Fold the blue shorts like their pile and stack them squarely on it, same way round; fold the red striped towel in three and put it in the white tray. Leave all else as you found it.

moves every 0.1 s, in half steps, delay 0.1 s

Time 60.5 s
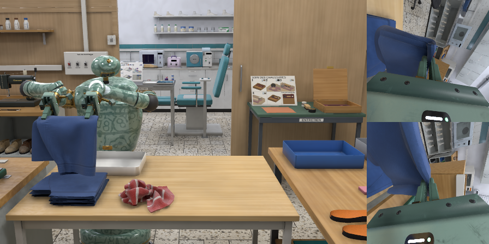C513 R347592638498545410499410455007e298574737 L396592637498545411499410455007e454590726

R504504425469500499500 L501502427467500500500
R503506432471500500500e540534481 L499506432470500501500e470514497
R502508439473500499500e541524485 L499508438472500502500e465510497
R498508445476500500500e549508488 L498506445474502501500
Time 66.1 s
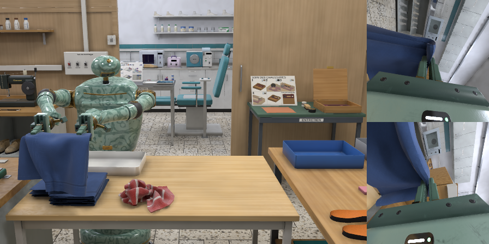C513 R347602611498512401500401488007e320581731 L396603610498512401500401488007e437599726

R499538516509500500500 L501538517509500500500
R500540520511502499500 L500542520509500500500
R500544522511502499500 L500542522511500499500
R499544525513500500500 L500542524513500500500
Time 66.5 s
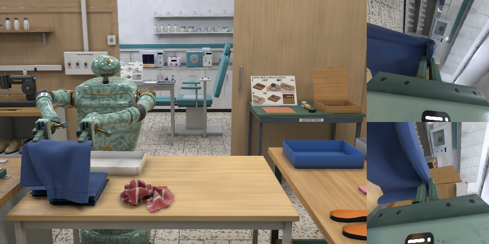C513 R347612614498520402499402480007e318581731 L396612613498520402500402480007e441603725

R498546528516500501500 L500544529515500499500
R500546533516500501500e479498503 L500546533515500499500
R499550536517500499500 L501548535516500501500
R500550538517500499500 L500548538518500500500
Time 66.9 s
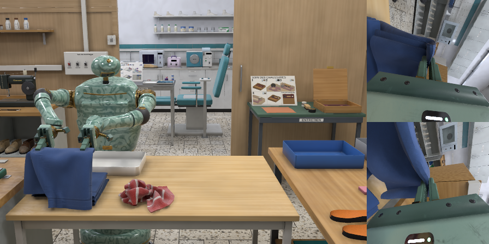C513 R347622620498531405500405469007e314581732 L396622619498531405499405469007e446607726

R499548540518500500500 L501550539520500500500
R500548542521500501500 L502548541520500500500e523510502
R499548545522500500500e479500503 L502546546520500500500
R500544547520500500500e476500505 L500544547520500500500
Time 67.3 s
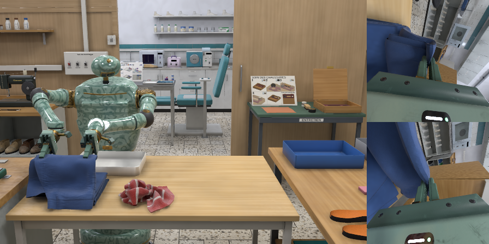C513 R347633629498544410499410456007e310580732 L396633628498544410499410456007e452610727

R499542549520500500500e484494503 L500544547520500500500
R499542549520500500500e486492504 L501542548520500500500
R500540547520500500500e488496503 L501540548521500501500
R500538547520500500500 L500536547521500501500
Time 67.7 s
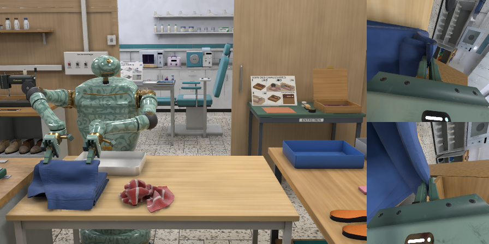C513 R347641638499555416499416445007e307579733 L396642637498554416499416446007e455612727

R500536547521500501500 L499536545520500500500
R501534544518502500500e488500503 L501534544519500498500
R500532542518502500500e481512502 L501530544518500500500
R499528540518500500500 L500528542518500500500
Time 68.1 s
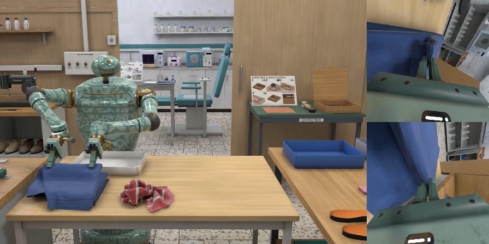C513 R347650648498567426498426433007e303579734 L396651647498567426499426433007e458615729

R499524540515500499500 L501524539515500499500
R501522539513500500500 L503522539515500499500
R500520538513500500500 L500520538515500499500
R500518538513500500500 L500518538515500499500
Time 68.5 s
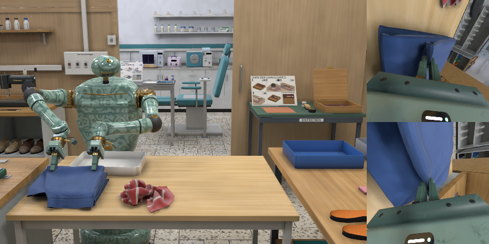C513 R348656657499575434498434425007e301579735 L397656656498575434499434425007e460617729

R499516536513500500500 L499516536513500500500
R500510522509500500500 L500510524509500500500
R500502509504500500500
hold
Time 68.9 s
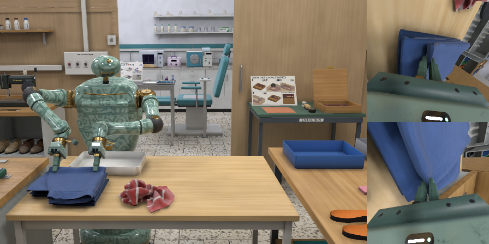C513 R348659662499579439498439421007e300579735 L397659661498579439499439421007e461618730

L501498502502500499500
hold
hold
hold
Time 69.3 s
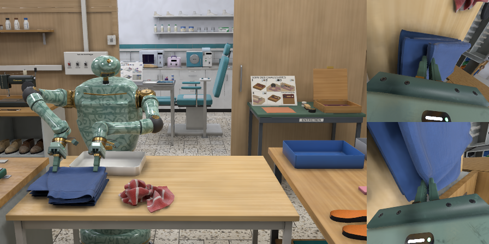C513 R348659662499580439499439420007e300579735 L397659661499580440498440420007e461618730

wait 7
R501502511 L500502509
R500506520 L500506520
R499508527 L499508527
R498510529 L499510531
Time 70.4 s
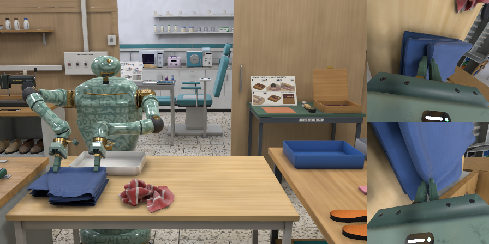C513 R348660664499579439499439421007e300579735 L397660663499580440498440420007e462618730

R498510528 L500510529
R499510525 L500510524
L499508516
R500506509504500500500 L500508509
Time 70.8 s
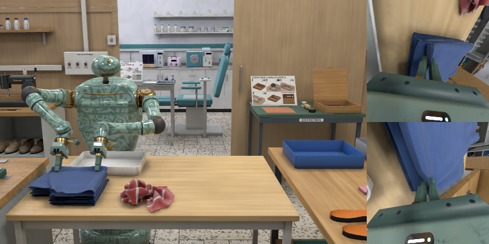C513 R348661669499579438499438421008e298578736 L397661668499579439498439421008e464620731

hold
hold
hold
R500500504503500501526 L498500505504500500526
R499496507 L499494507
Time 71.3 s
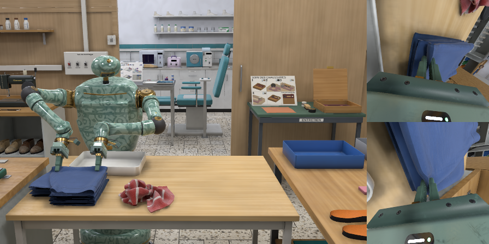C513 R348661670499579439499439421017e298578736 L397661669499579439499439421014e464620731

R501494506
hold
L501496502500500500500
hold
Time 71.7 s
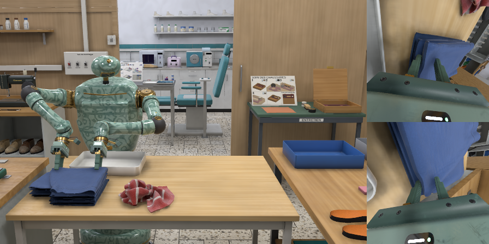C513 R348660670499580440499440420034e298577736 L397660669499580440499440420034e465619731

hold
L500500500
hold
hold
R500500500
R499502498
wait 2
R499496512 L500494513
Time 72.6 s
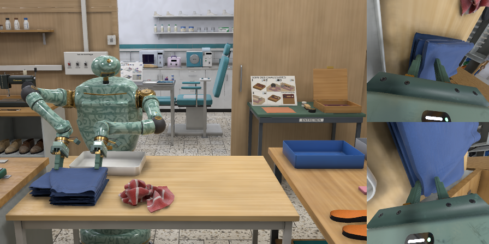C513 R348660670499580440499440420034e298578736 L397660669499580440498440420034e465619731

R499492525 L499490527
R500486533 L500484533
R500482538e494476510 L502482537
R500476542502500499500 L502478541502500499500
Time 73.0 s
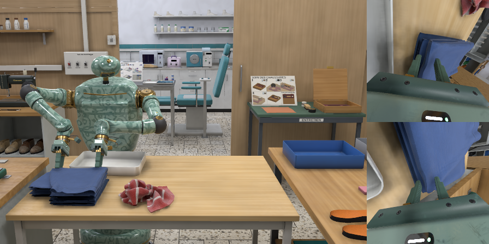C513 R348658675499580440499439420034e296574738 L397658675498580440498440420034e467619732

R500472547504502500500 L502472546504500500500
R499466545506502499500 L500466547506500499500
R500460542506500499500 L500462542506500499500
R500458538509500500500 L500458538508500498500
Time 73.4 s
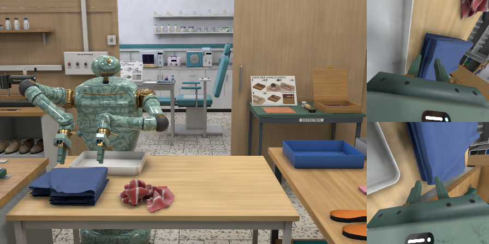C513 R348652685499581442498442419034e293567742 L397652684498581442498442419034e469614731

R499458531509500500500 L501458530511500499500
R500460524509500500500 L500458524509500500500
R500462518507500501500 L500460520509500500500
R500464513507500501500 L501464515506500499500
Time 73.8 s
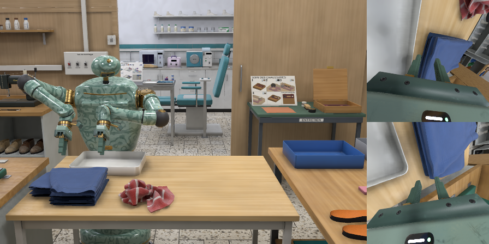C513 R348643691499585447498447415034e291561746 L397643690498585447498447415034e469607730

R501468511506500499500 L501470511506500499500
R501482506 L499482507
R501492502 L499492503
L500498500
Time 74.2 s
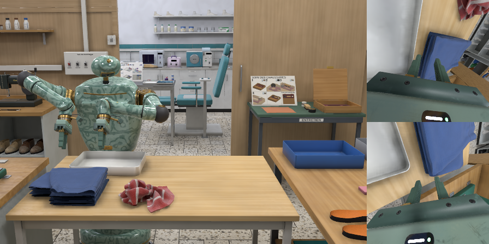C513 R348638693500586450498450414034e290559748 L397638692499587450498450413034e469603729

hold
hold
B500503500
B500510500
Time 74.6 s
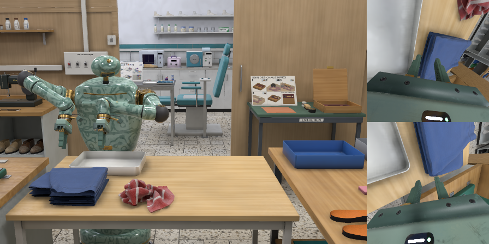C513 R348638692500586450498450414034e290559748 L398638692499587450498450413034e470603729

B500517500
B500524500
B499531501
B499537500
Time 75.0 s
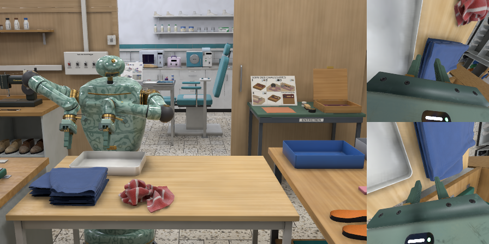C513 R356638692500586450498450414034e296559747 L406638692499587450498450413034e476603729

B499542500
B500548501
B500553501
B499557501
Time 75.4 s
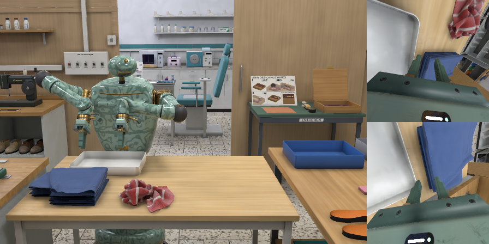C513 R376638692500586450498450414034e314559747 L425638691499587450498450413034e494603729

B499560501
B499563501
B499565500
B499567500
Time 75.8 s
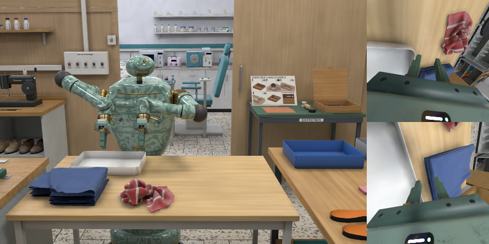C513 R402638691500586450499450414034e340559746 L452638691499587450498450413034e520603729

B499567501
B499567501
B499566501
B499564501
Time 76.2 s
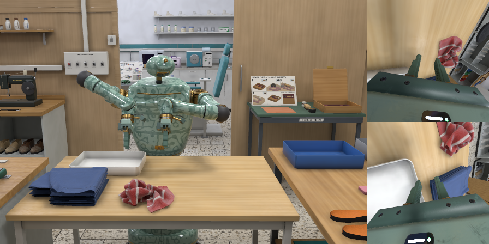C513 R432638691500586450499450414034e369559746 L481638690499587450498450413034e549603728

B499561501
B499558500
R498500501 B500554500
B500550501
